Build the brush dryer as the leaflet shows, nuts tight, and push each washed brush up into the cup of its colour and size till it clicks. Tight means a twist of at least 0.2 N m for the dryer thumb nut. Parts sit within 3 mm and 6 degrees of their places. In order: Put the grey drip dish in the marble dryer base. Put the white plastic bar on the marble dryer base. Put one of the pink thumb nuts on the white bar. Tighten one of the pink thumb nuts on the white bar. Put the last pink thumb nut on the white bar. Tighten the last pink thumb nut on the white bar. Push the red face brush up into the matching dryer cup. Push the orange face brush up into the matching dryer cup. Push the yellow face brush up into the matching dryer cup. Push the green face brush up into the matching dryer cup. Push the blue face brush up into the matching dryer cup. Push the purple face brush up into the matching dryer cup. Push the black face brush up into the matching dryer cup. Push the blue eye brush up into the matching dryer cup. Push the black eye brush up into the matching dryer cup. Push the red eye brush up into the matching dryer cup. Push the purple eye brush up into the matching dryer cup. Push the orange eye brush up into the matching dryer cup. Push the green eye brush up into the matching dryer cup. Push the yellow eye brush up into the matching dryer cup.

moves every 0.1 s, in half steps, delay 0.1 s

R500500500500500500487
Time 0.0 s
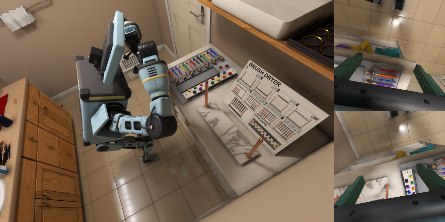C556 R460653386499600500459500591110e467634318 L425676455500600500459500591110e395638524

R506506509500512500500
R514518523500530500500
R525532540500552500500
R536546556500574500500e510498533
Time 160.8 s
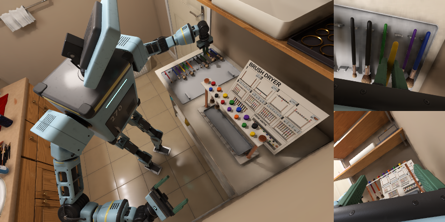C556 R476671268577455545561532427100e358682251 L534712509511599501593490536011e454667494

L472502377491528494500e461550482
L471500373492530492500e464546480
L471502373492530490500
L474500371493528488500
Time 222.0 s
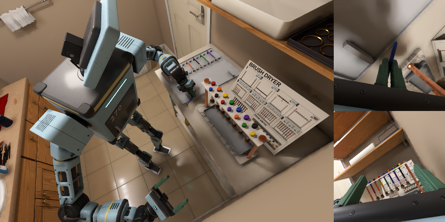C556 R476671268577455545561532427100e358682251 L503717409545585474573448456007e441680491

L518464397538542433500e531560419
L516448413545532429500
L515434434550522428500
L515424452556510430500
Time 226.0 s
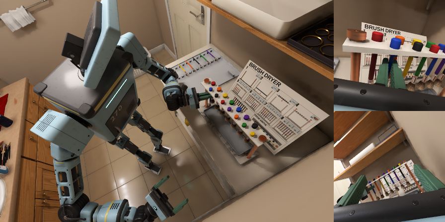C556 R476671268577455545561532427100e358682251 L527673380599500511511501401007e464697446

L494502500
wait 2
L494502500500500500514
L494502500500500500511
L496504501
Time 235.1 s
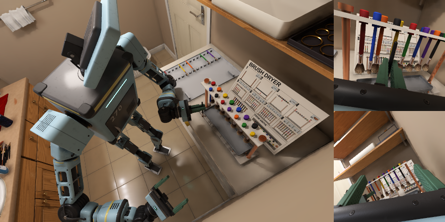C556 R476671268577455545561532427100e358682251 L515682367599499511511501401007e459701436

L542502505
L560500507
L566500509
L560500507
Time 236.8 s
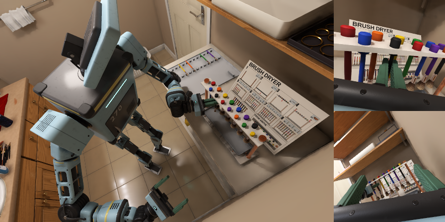C556 R476671268577455545561532427100e358682251 L533673369599500511511501401007e468696436

hold
L500498500
L498502499
L496502499
L494502498
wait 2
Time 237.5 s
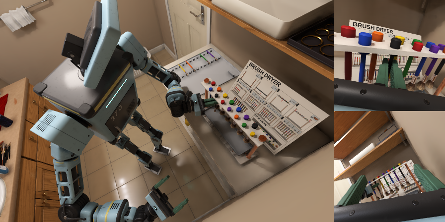C556 R476671268577455545561532427100e358682251 L533673369599499511511501401007e468696436

L494502498500500500515
L494502498500500500511
hold
L500502500
L498502499
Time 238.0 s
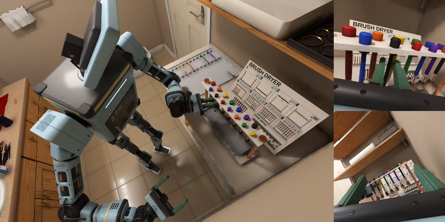C556 R476671268577455545561532427100e358682251 L532673369599499511511501401018e467696436

L478502498
L453504496
L433512495497500503500e478514496
L426522499492502508500
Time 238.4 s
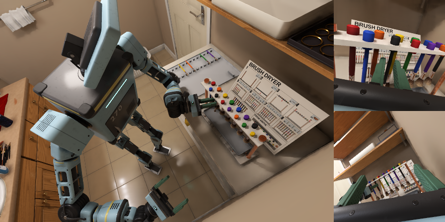C556 R476671268577455545561532427100e358682251 L527674368599499511511501401018e466698436

L448538516482504520500
L476558537471506534500
L491580560455504546500
L487598575444502558500
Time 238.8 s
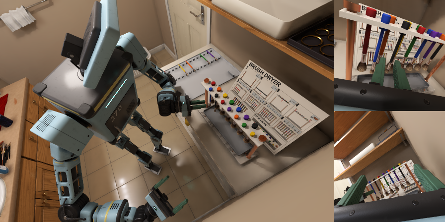C556 R476671268577455545561532427100e358682251 L516682372599516507508489401018e458701440

L480602586440496565500
L476594593442490565500
L470582600444484564500
L466570607448478563500
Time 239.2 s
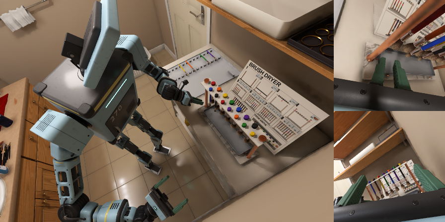C556 R476671268577455545561532427100e358682251 L513703390581558493524456414018e445701461

L462554614452472558500
L460534616455468552500e418458576
L455516618461464548500e413462558
L450502619466460543500e411466541
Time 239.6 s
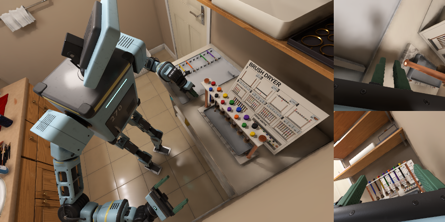C556 R476671268577455545561532427100e358682251 L505715414552583479561447441018e428692482

L441494615472458542500e419470526
L430492612480456546500e428476516
L420488607488454546500e437476512
L413486603494452546500e442476510
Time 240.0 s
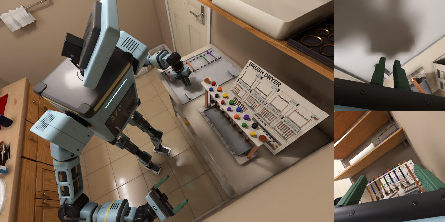C556 R476671268577455545561532427100e358682251 L493714440530591473589463475018e410685489

L407484602503452544500e442452526
L404482599510452542500e441416545
L403480595515450537500e435398545
L405480587519452532500e438416523
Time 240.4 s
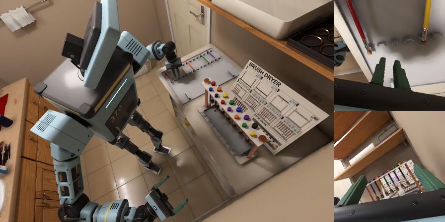C556 R476671268577455545561532427100e358682251 L474711462509598481599493510018e397674495

L420488570518460525500
L439498552516470517500
L463518532512482509500
L479532515507492506500
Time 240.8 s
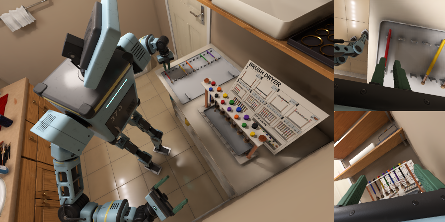C556 R476671268577455545561532427100e358683251 L457708478495600493592507539018e385662497

L493526504
L498510501
hold
hold
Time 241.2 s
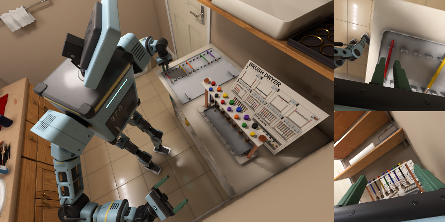C556 R476671268577455545561532427100e358683251 L454713480493600496590508543018e382662496

L502514494
L503528490501500498500
L503538490
L498542491
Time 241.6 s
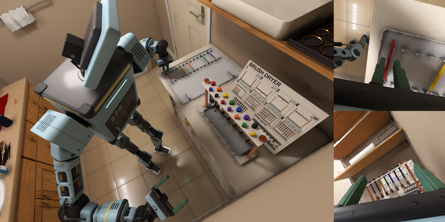C556 R476671268577455545561532427100e358683251 L455716479493600496590508543018e382663495

L497540495
L499532498
L501518498
L500506500
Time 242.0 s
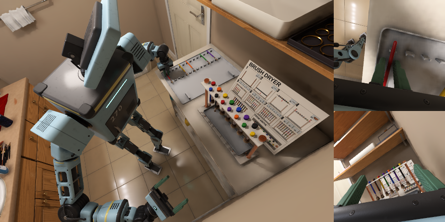C556 R476671268577455545561532427100e358683251 L454724478493600496590508543018e382665494

hold
L500500500500500500482
L500500500
hold
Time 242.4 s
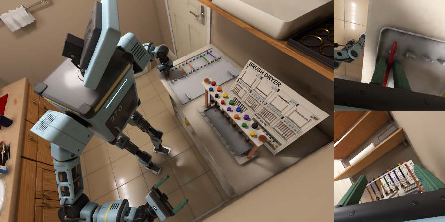C556 R476671268577455545561532427100e358683251 L454725478493600496590507543011e382665494

hold
hold
hold
L500478500
L500454500
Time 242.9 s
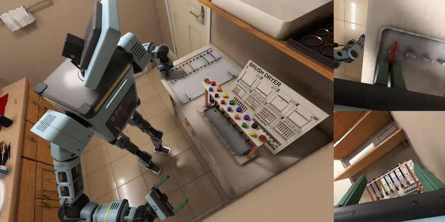C556 R476671268577455545561532427100e358683251 L454724478493600496590508543007e382665494

L503436495
L509432488498504499500
L525456474493512496500
L543488455487520493500
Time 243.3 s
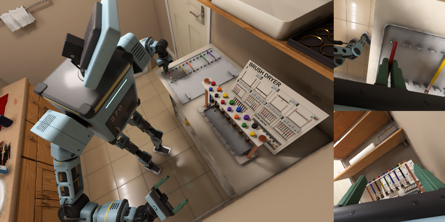C556 R476671268577455545561532427100e358683251 L456711476494600496591507541007e383662496

L561508433485528486500
L576516416483534479500e568534507
L582518406484540475500e573538507
L583516402487540470500
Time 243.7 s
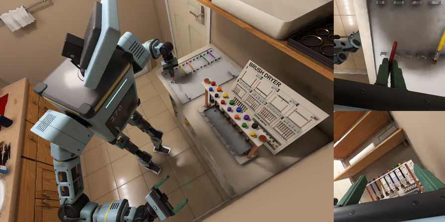C556 R476670268577455545561532427100e358682251 L469713460503599484598500519007e395667499

L582514399490542466500
L580512399493542463500
L579512396498542458500e577526491
L575508394503544455500e579530483
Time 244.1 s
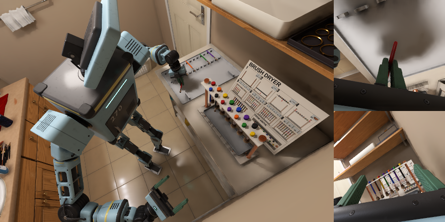C556 R476671268577455545561532427100e358683251 L486716438521595475596476488007e412672499

L570504390509544451500e583530476
L563502386516546448500e578544462
L549492383524546446500e559572433
L538482380532544442500e551580414
